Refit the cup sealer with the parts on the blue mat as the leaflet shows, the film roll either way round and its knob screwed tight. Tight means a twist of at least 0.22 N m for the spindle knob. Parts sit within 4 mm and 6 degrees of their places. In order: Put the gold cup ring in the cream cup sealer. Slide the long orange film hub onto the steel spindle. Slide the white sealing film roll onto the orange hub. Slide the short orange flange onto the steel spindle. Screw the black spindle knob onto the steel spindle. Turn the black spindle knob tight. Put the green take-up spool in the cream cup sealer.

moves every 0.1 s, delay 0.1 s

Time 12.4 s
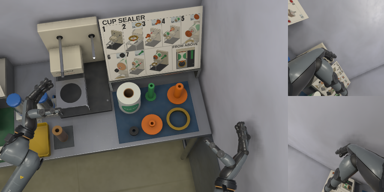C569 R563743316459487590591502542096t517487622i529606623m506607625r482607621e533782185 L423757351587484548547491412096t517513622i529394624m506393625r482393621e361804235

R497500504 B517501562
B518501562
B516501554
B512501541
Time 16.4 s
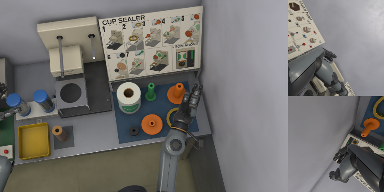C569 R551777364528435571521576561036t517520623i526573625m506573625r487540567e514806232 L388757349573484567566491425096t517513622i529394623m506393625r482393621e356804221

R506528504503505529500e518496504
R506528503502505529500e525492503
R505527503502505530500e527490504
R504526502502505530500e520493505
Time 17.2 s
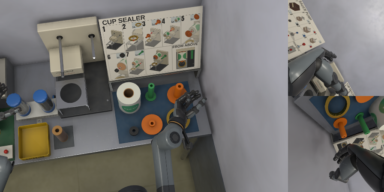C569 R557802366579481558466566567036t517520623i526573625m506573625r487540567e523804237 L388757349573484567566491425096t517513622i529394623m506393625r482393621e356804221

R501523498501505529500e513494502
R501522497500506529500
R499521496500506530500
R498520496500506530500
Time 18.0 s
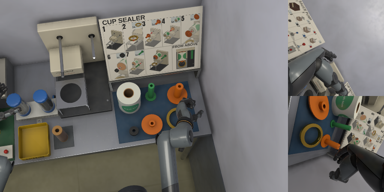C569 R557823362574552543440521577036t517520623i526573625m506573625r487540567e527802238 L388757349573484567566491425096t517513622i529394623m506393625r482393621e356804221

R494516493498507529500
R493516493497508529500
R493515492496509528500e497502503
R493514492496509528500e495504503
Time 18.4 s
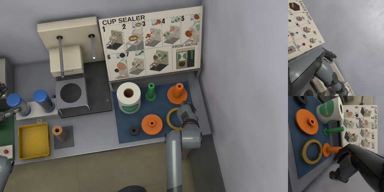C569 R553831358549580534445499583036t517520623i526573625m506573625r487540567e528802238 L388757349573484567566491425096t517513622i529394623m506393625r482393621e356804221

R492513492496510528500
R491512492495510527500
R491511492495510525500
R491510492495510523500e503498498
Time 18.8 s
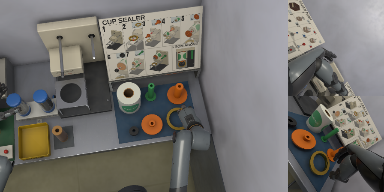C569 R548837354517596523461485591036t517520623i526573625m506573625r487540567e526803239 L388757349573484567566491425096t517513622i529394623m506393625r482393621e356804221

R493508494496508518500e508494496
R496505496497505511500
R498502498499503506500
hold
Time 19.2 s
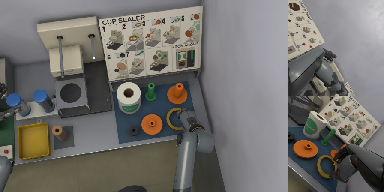C569 R545840352497598517475483595036t517520623i526573625m506573625r487540567e527802238 L388757349573484567566491425096t517513622i529394623m506393625r482393621e356804221

hold
R500500500
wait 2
R500504499
R500508498
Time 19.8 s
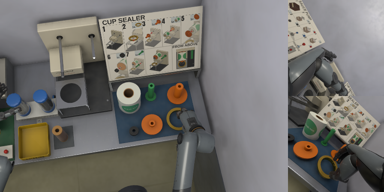C569 R545840352496598517475482595036t517520623i526573625m506573625r487540567e526803238 L388757349573484567566491425096t517513622i529394623m506393625r482393621e356804221

R500515497499500500500
R500521496
R499525496e502498496
R499526497e507495495
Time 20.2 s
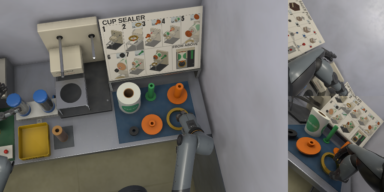C569 R545848351496599516475483595036t517520623i526573625m506573625r487540567e525803238 L388757349573484567566491425096t517513622i529394623m506393625r482393621e356804221

R500523498e506496498
R501517499e501500501
R500511500e499501502
R499506500e498501501
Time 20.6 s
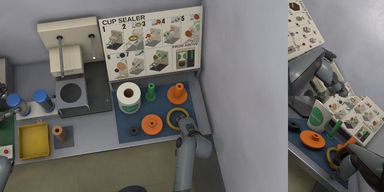C569 R545857350496599516475483595036t517520623i526573625m506573625r487540567e527802237 L388757349573484567566491425096t517513622i529394623m506393625r482393621e356804221

R500502500e499501501
hold
hold
hold
R500500500
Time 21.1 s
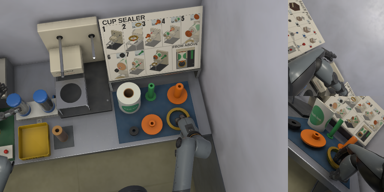C569 R545858350496599516475483595036t517520623i526573625m506573625r487540567e527802237 L388757349573484567566491425096t517513622i529394623m506393625r482393621e356804221

R499502500
R499504500
R500505500
R500500500
hold
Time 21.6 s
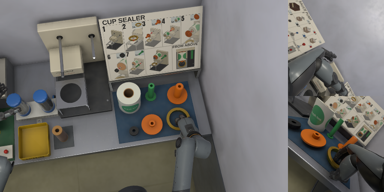C569 R545858350496599517475483595036t517521623i526573625m506573625r487540567e527802237 L388757349573484567566491425096t517513622i529394623m506393625r482393621e356804221

hold
hold
hold
hold
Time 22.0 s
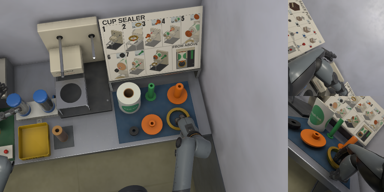C569 R545858350496599516475483595036t517521623i526573625m506573625r487540567e527802237 L388757349573484567566491425096t517513622i529394623m506393625r482393621e356804221

R500497500
R500495500
hold
hold
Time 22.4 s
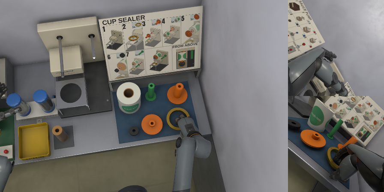C569 R545857350496599516475483595036t517521623i526573625m506573625r487540567e527802237 L388757349573484567566491425096t517513622i529394623m506393625r482393621e356804221

R500499500
hold
Rt500502500i500498500m500497500
Rt500504500i500495500m500495500
Rm500495500
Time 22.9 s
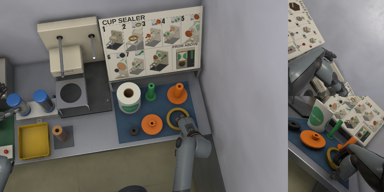C569 R545856350496599516475483595035t517521623i526573625m506572625r487540567e527802237 L388757349573484567566491425096t517513622i529394623m506393625r482393621e356804221

Rt500504500i500495500m500495500
Rt500503500i500495500m500495500
Rt500503500i500495500m500495500
Rt500503500i500495500m500495500
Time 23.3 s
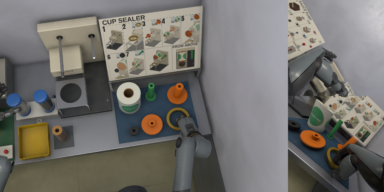C569 R545856350496599516475483595024t517526623i525566625m506565625r487540567e527802237 L388757349573484567566491425096t517513622i529394623m506393625r482393621e356804221

Rt500504500i500495500m500495500
Ri500495500m500495500
Rt499504500i500495500m500495500
Rt499504500i500495500m500499500
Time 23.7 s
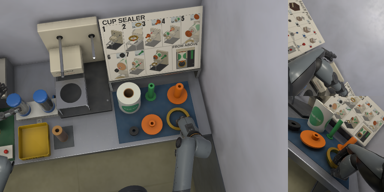C569 R545856350496599516475483595014t517529623i525560625m506560625r487540567e527802237 L388757349573484567566491425096t517513622i529394623m506393625r482393621e356804221

Rt500504500
Rt501505499i500497499m500496498r500500499
Rt502514496i499493497m500490496r500500497
Rt502517494i499491496m500489495
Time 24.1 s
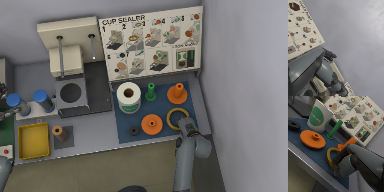C569 R545856350496599516475483595009t517532624i524558625m506558625r487540566e527802237 L388757349573484567566491425096t517513622i529394623m506393625r482393621e356804221

Rt502517494r500500497
Rt502519494i499490497m500490496r500500497
R500497500i499489496r500500497
R499492500500499501500t502519493m500489495r500500497
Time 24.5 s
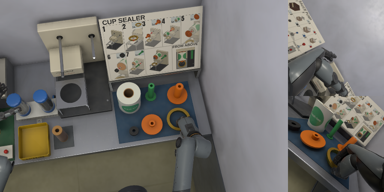C569 R545856350496599516475483595008t517533623i524557625m506556625r487540562e527802237 L388757349573484567566491425096t517513622i529394623m506393625r482393621e356804221

R496483501501498502500t502520493r500500497
R492473503502497503500i499489496
R484463507503493506500t502522492i499488495m500489494r500501498
R476458509503490507500t503524491i499487495m500487494r500501498
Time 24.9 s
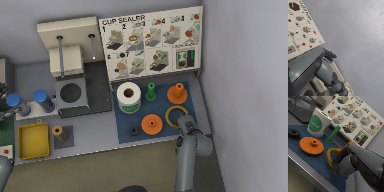C569 R542848351492598518473481594007t517533623i524557625m506556625r487540559e529801236 L388757349573484567566491425096t517513622i529394623m506393625r482393621e356804221

R469457512503487508500t503525490i499486494m500487493
R463459514503486508500r500501499
R457464516503485506500
R453469516503484505500e506503525
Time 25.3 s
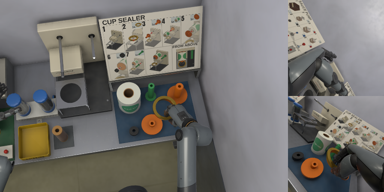C569 R528830356478596519458473587007t517533623i524557625m506556625r487542557e535798240 L388757349573484567566491425096t517513622i529394623m506393625r482393621e356804221

R449475516502484503500
R446480517501484502500
R445485516501485500500
R444489515501485499500
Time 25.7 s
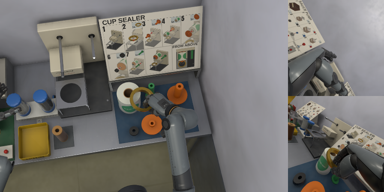C569 R505820363470594515440469574007t517533623i524557625m506556625r487542557e537800252 L388757349573484567566491425096t517513622i529394623m506393625r482393621e356804221

R443493514501486498500
R442497513500487497500
R441500511500488496500
R441501511501488496500e485505538
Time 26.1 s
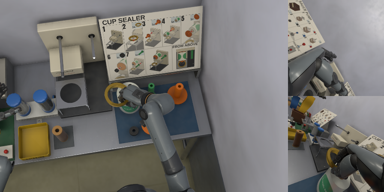C569 R480818369472596509425472559007t517533623i524557625m506556625r487542557e537801268 L388757349573484567566491426096t517513622i529394623m506393625r482393621e356804221

R441503510501489496500e480505537
R441505508501490495500e478504536
R444506507502491495500
R449506506502493495500
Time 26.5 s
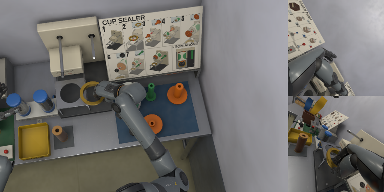C569 R455820373478597506414478546007t517533623i524557625m506556625r487542557e529802284 L388757349573484567566491426096t517513622i529394623m506393625r482393621e356804221

R458505504501494496500
R468504502501496497500
R479503501501497499500
R488501501
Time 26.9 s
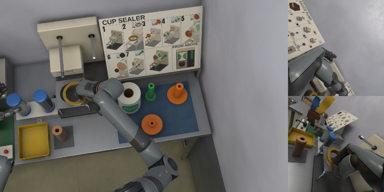C569 R438822375484598506409483538007t517533623i524557625m506556625r487542557e520802295 L388757349573484567566491426096t517513622i529394623m506393625r482393621e356804221

R495500500501500500500
hold
hold
hold
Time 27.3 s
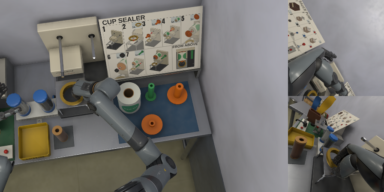C569 R436822375484598506409483538007t517533623i524557625m506556625r487542557e519802296 L388757349573484567566491425096t517513622i529394623m506393625r482393621e356804221

R499499501499500499500
R497498503497499497500
R496498504495499495500
R496497505494500494500
R496497504495500494500
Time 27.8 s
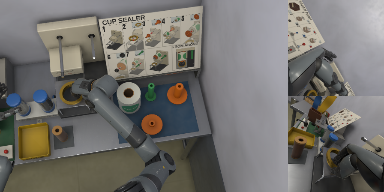C569 R435822376488599502408488538007t517533623i524557625m506556625r487542557e517801300 L388757349573484567566491425096t517513622i529394623m506393625r482393621e356804221

R496498504496500494500
R496500504497500496500
R497502503
R498503503
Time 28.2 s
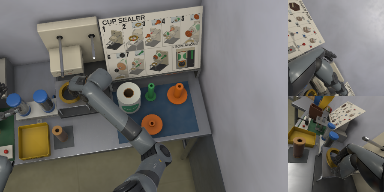C569 R434822377496600496407498538007t517533623i524557625m506556625r487542557e513798306 L388757349573484567566491425096t517513622i529394623m506393625r482393621e356804221

R498504502
R497504502
R497504503
R497503503
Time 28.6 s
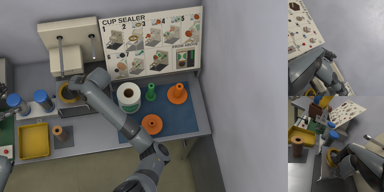C569 R433824378496600495407498538007t517533623i524557625m506556625r487542557e512798307 L388757349573484567566491425096t517513622i529394623m506393625r482393621e356804221

R497503502
R497504502
R498504503
R498504503
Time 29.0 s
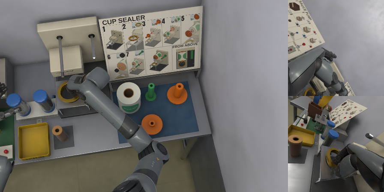C569 R431825379496600495407498538007t517533623i524557625m506556625r487542557e511798308 L388757349573484567566491425096t517513622i529394623m506393625r482393621e356804221

R500498500i499488495m500489494r500501499
hold
hold
hold
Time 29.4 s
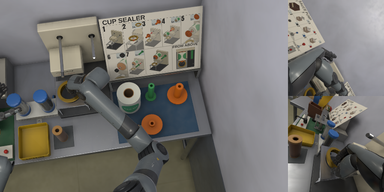C569 R431825380496600495407498538007t517532623i524556624m506555624r486543556e511798308 L388757349573484567566491425096t517513622i529394623m506393625r482393621e356804221

hold
hold
R501504499504500504500
R502508498507500507500
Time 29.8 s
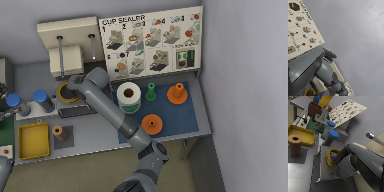C569 R431826380496600495407498538007t517532623i524556624m506555624r486543556e511798308 L388757349573484567566491425096t517513622i529394623m506393625r482393621e356804221

R502506498505501505500
R501502500502500502500
hold
hold
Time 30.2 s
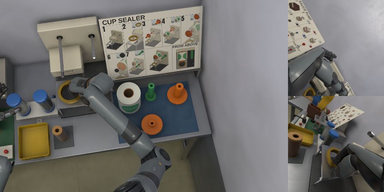C569 R432828379490599502408490538007t517532623i524556624m506556624r486543556e513800303 L388757349573484567566491425096t517513622i529394623m506393625r482393621e356804221

R500500500t503520493i499491497m500491496
Rt501507498i500497499m500497499
Rt500499500i500501500m500501500
Rt500499500
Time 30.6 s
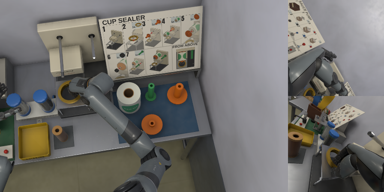C569 R432828379490599502408490537008t517532623i524557625m506556625r486543556e514800303 L388757349573484567566491425096t517513622i529394623m506393625r482393621e356804221

Rt500498500i500501500m500501500
Rt500498500i500502500m500502500
Rt500495500i501507500m500507500r500499502
Rt500489500i501512500m500513499r500499505
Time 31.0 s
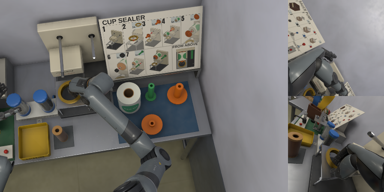C569 R432828379490599502408490537012t517530623i525559625m506558625r486543556e514800303 L388757349573484567566491425096t517513622i529394623m506393625r482393621e356804221

Rt500488500r500499505
Rt500489500r500499505
Rr500499505
Rr500499505
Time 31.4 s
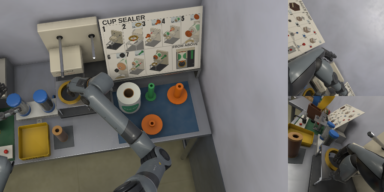C569 R432827379490599502408490537034t517520623i526570625m506571624r487541562e513800303 L388757349573484567566491425096t517513622i529394623m506393625r482393621e356804221

R500500500
R500497500t500498501
R500492500t500500501
R500485500t500504500
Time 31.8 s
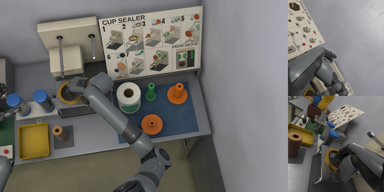C569 R432827379490599502408490537038t517516623i526571625m506571624r487540566e513800303 L388757349573484567566491425096t517513622i529394623m506393625r482393621e356804221

R500482500t500506500
R500484500t500505500
R500488499
hold
